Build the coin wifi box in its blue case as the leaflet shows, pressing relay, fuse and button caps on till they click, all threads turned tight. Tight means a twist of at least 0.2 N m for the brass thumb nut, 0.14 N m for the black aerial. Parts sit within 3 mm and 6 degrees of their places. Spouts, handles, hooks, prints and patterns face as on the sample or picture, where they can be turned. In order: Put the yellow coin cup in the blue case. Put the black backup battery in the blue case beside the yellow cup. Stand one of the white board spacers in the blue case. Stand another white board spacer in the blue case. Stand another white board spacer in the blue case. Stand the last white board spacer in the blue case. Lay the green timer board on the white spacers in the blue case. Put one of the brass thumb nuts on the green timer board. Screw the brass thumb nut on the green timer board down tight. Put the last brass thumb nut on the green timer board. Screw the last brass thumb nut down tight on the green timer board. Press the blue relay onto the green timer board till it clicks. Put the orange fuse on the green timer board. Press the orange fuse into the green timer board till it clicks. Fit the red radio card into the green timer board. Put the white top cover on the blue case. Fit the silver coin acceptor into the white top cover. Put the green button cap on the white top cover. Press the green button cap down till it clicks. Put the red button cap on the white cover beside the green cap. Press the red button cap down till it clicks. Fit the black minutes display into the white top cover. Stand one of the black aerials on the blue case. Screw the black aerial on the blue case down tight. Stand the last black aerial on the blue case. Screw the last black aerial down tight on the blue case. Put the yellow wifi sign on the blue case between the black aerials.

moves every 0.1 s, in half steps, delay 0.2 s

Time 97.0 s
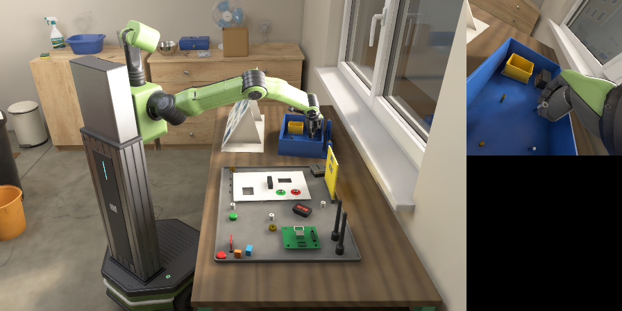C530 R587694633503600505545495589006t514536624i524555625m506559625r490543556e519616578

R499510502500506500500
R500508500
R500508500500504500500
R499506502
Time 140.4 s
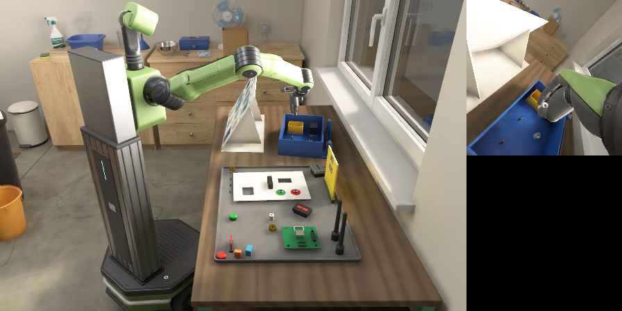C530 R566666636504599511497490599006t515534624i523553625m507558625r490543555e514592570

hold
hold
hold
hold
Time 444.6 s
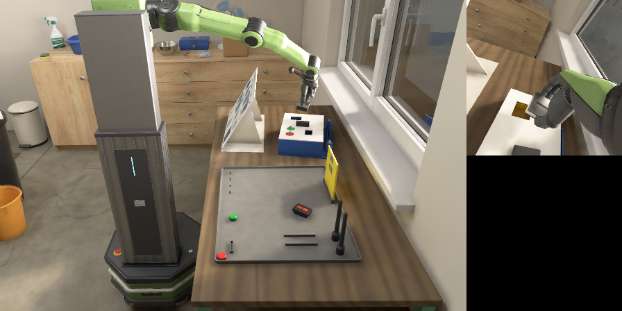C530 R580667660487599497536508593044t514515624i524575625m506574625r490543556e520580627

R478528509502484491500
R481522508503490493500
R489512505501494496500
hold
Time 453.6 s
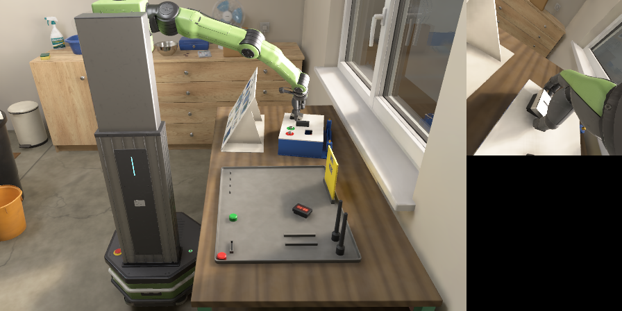C530 R574684663502600500518500598058t515512624i524587625m506583625r490540563e518590623

R501484498t499503500i500496500m500496500
R500490498i500495500r500500504
Rt500505500i500495500
Rt500504500i500495500m500495500
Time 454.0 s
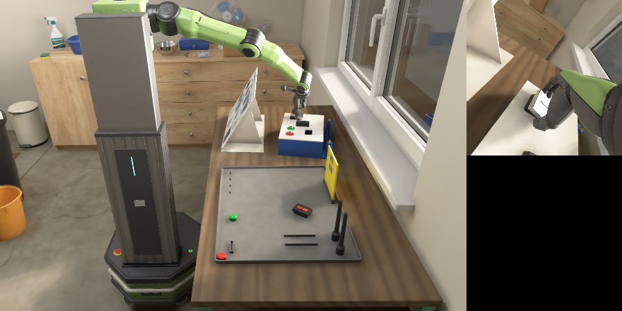C530 R574681662499600501518500598057t515511624i524584625m506583625r490540564e519589624

Rt500499500i500495500m500495500
R500498500500500500500t500499500i500500501m500500501
Rt501509499i500498500m500498499r500500499
Rt502519497i499494499m500495498r500500497
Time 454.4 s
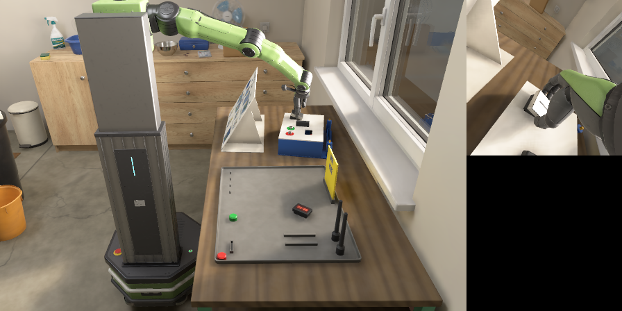C530 R574681662499600500518500598047t515515624i524578625m506577625r490540566e519589624

R498500500t502523496i499490498m500490497
Rt501520496i499489498r500500497
Rt501521496i499488498m500488497r500500497
hold
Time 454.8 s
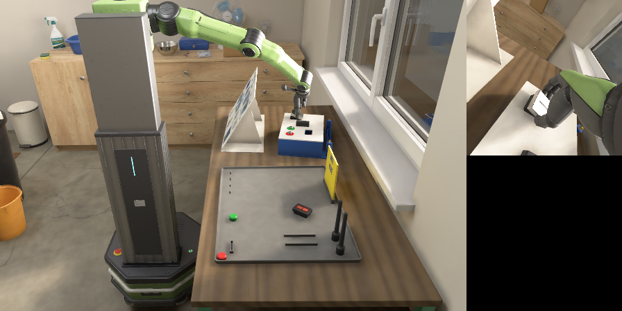C530 R574681662499600500518500598045t515517624i523577625m506577625r490540563e519589624

Rr500501497
Rr500501497
hold
Rt502522496r500501497
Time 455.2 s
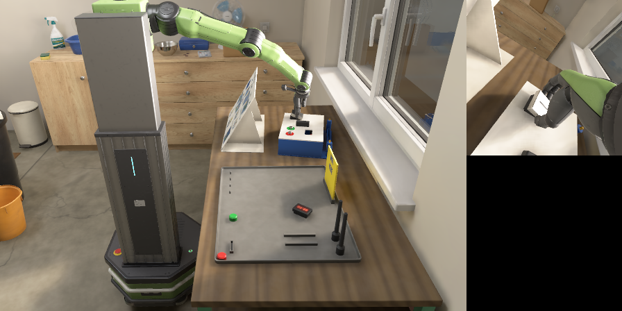C530 R574681662499600500518500598044t514517624i524577625m507576625r490541560e519589624

hold
hold
R500496500
R500484500e500484500
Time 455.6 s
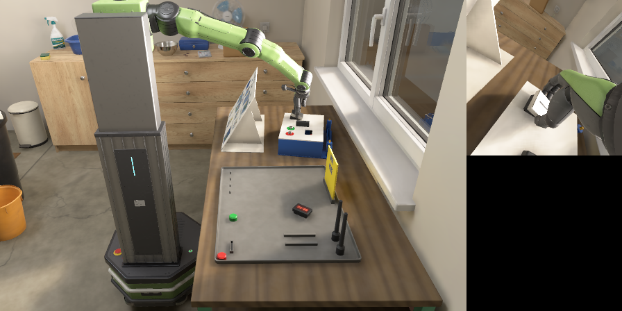C530 R574681662499600500518500598044t514517624i524577625m507576625r490542556e519589624

R500468500e500466500
R498452500e500454502
R496440501e503448503
R498440500e503448503
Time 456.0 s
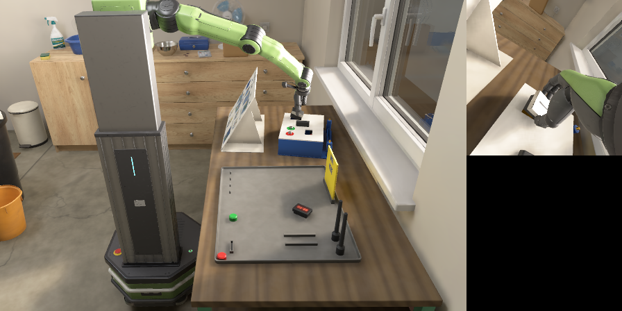C530 R575676662499600500518500598044t515517624i524577625m507576625r490542556e519586624

R498446499e500452502
R498450499500502498500e500452500
R496452499e500454500
R496452499e500454500
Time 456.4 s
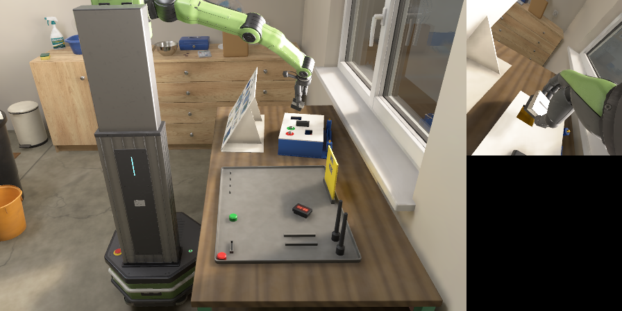C530 R575665663497600500517500599044t515517624i524577625m507576625r490542556e519575624

R496460499e499458496
R498472499e499470496
hold
hold
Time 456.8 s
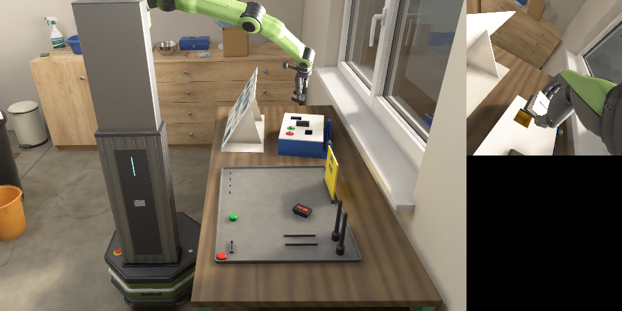C530 R574656662498600500518500598044t515517624i524577625m507576625r490542556e519565624

R500500502
hold
hold
R500510500501500494500
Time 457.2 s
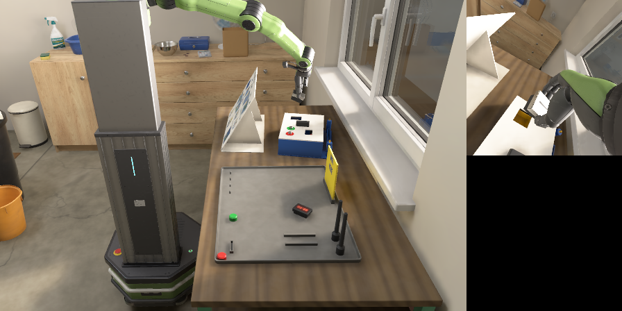C530 R574656662498600500518500598044t515517624i524577625m507576625r490542556e519564624

R500524500501500487500
R500540500500500482500
R500548500497502476500
R496552501496502474500
